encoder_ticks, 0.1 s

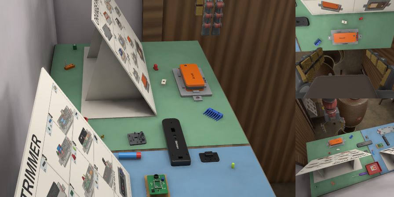R joints 52 5 35 101 1 40 -39, 336 -385 983, 0 0 -100, -23 -97 0, 130. Torso joints 250. Base. Camera 839 571 1418, -29 -80 -53, -94 33 2
2638,2099,2443,3194,2054,2503,1602,130,250,0,0,2048

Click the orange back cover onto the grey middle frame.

done
